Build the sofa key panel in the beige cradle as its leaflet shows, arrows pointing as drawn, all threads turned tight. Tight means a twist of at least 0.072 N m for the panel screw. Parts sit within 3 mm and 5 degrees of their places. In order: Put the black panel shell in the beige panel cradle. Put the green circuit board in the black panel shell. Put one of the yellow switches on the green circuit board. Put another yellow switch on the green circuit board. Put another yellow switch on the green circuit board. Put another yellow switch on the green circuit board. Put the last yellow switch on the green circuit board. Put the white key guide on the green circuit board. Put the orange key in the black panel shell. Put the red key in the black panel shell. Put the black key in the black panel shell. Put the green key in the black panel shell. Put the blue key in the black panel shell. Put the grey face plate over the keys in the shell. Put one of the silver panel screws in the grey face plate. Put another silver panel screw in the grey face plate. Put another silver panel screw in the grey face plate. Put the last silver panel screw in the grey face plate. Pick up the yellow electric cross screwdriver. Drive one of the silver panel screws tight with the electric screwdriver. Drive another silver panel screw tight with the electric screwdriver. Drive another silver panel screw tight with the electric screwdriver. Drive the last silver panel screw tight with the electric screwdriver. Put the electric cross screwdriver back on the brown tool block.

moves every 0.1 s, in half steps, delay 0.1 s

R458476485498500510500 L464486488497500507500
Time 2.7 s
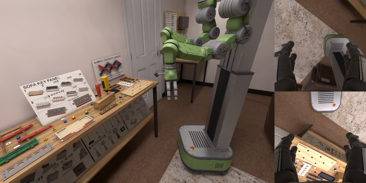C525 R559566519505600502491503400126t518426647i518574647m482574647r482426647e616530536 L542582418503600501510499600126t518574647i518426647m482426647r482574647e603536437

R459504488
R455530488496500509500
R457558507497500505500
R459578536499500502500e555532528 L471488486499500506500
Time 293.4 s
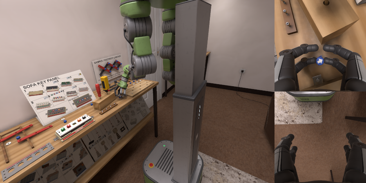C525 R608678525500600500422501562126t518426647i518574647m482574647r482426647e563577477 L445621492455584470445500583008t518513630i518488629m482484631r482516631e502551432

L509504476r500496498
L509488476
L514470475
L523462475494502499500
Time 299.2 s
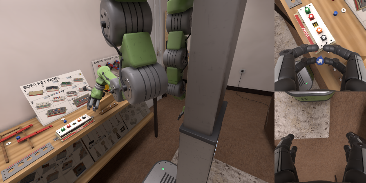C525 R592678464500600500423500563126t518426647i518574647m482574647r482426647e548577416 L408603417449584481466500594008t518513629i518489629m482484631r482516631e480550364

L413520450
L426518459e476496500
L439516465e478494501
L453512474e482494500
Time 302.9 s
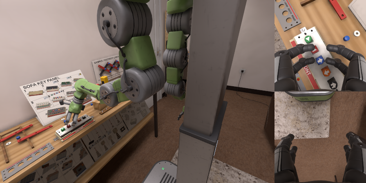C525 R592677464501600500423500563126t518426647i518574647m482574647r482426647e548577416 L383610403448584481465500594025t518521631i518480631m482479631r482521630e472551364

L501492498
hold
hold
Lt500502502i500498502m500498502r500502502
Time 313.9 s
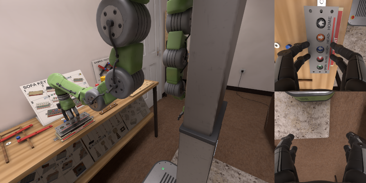C525 R592677464500600500423500563126t518426647i518574647m482574647r482426647e548577416 L389609406500600500578500438051t518532646i518465646m482466647r482535647e455558367

L501506498
L500512500500502500500
L500514500
L501512498
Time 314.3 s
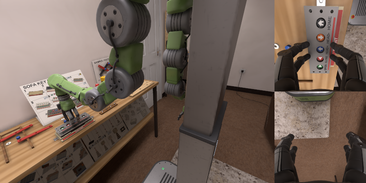C525 R592677464501600500423500563126t518426647i518574647m482574647r482426647e548577416 L389611406500600500577500436051t518532646i518465646m482466647r482535647e455558367

L501508498
hold
hold
L500506500
L500510500
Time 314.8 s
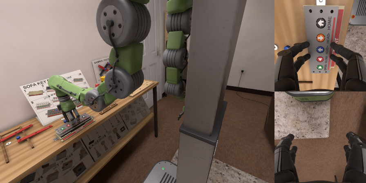C525 R592677464501600500423500563126t518426647i518574647m482574647r482426647e548577416 L389612405500600500577500436051t518532646i518465646m482466647r482535647e455558367

L501510498
L501512498
hold
L500508500
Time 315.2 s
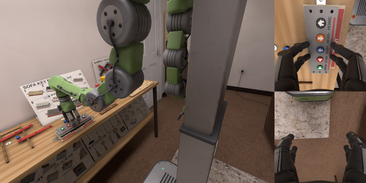C525 R592678464500600500423500563126t518426647i518574647m482574647r482426647e548577416 L389613405500600499577500437051t518532646i518465646m482466647r482535647e455559367

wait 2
Lt500484496i500525493m500525493r500473493
Lt500493498i500514497m500514497r500485497
Lt500503500i500500499m500500499r500499500
Lt500507500i500495500m500495500r500504500
Lt500508500i500494500m500494500r500505500
Lr500505500
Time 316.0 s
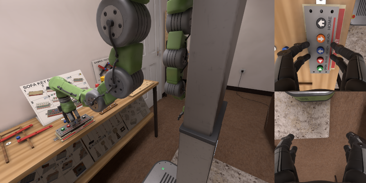C525 R592677464501600500423500563126t518426647i518574647m482574647r482426647e548577416 L389613405500600500577500437056t518536646i518464646m482464646r482536647e455559367

Lt500502500i500498500r500505500
Lm500499500r500502500
Re493498492 L501496498r500499500e497486501
L500484500r500499500
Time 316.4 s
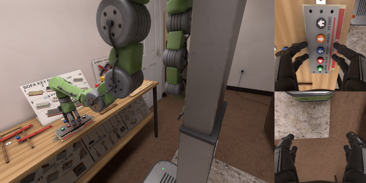C525 R592677464501600500423500563126t518426647i518574647m482574647r482426647e548577416 L389614405500600500577500436063t518540646i518460646m482460646r482541647e455558367

L501476498
L500472500
L500480500
hold
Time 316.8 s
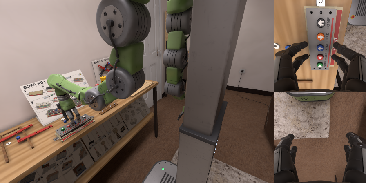C525 R592677464501600500423500563126t518426647i518574647m482574647r482426647e548577416 L388608405500600500577500436063t518540646i518460646m482460646r482540647e455556367

hold
L501502498
hold
Lt500502501i500498501m500498501r500501501
Lt500510503i500490502m500490502r500510502
Lt500522503i500478502m500478502r500522502
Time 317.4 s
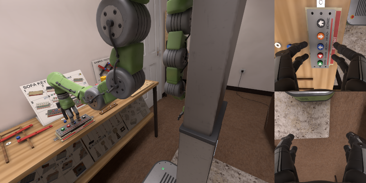C525 R592677464501600500423500563126t518426647i518574647m482574647r482426647e548577416 L389608405500600500577500436065t518541647i518459647m482459647r482541647e455556367

Lt500527501i500474501m500471500r500527500
Lt500521498i500475498m500475498r500525498
Lt500513498
Lt500509497i500492498
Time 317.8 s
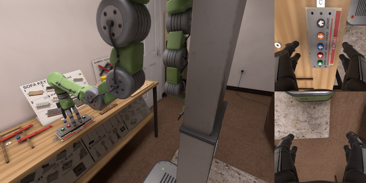C525 R592677464501600500423500563126t518426647i518574647m482574647r482426647e548577416 L389608405500600500577500436117t519567649i518434648m482432648r482566648e455556367

hold
Lt500502499
Lt500499500
L511502496500510500500t500490501i500506500m500505500r500495500
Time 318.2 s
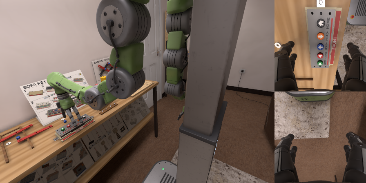C525 R592677464501600500423500563126t518426647i518574647m482574647r482426647e548577416 L389608405500600500577500436126t519575646i518426647m482427647r482573647e455556367

L530500488500528500500t500486501i500512500m500511500r500489500
L551500482501548498500t500488500i500512500m500512500r500489500
L564500481501560498500t500492499i500511499m500511499r500490499
L569502488501566498500t500495499i500511499m500511499r500490499
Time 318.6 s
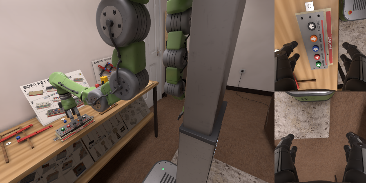C525 R592677464501600500423500563126t518426647i518574647m482574647r482426647e548577416 L396607403500600500559500419107t519561647i518438647m482438647r482563647e463559363

L570506502501568498500t500496500i500512500m500511500r500489500
L566510520499570497500t500495500i500513500m500512500r500488500
L557512538499568497500t500493500i500513496m500513497r500488499
L549514551499568497500t500492500i500512492m500512493r500488495
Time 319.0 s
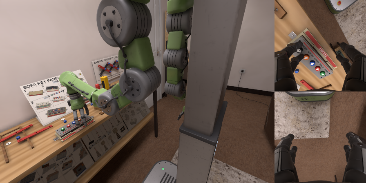C525 R592677464500600500423500563126t518426647i518574647m482574647r482426647e548577416 L409608404501600500518500402090t518556647i518450646m482449647r482552647e471560360

L541514559501568498500t500491500i500513486m500513487r500488489
L535514563501568498500t500491499i500512488m500512487r500487485
L532514564501568498500t500491495i500511492m500511491r500489489
L530512563501566498500t500491491i500510496m500510495r500490493
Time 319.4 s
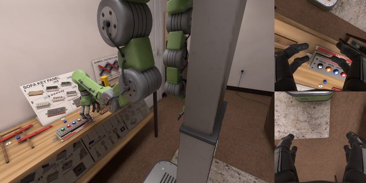C525 R592677464501600500423500563126t518426647i518574647m482574647r482426647e548577416 L419610418502600499462500407060t518545646i518469633m482468633r482533635e472558366

L527512561500564500500t500490488i500509499m500510499r500490498e493478534
L522510552500556500500t500489488i500506499m500511499r500489499
L520508542501544498500t500490492i500505500m500505500r500495500
L515508534501530498500t500492496i500505500m500505500r500495500
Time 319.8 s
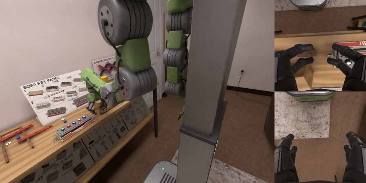C525 R592678464501600500423500563126t518426647i518574647m482574647r482426647e548576416 L424612430502600497426499433037t518531633i518478631m482479631r482522631e471556372

L512506530502516501500t500494499i500505500r500496500
L508504521t500495500
L505504509t500493500
hold
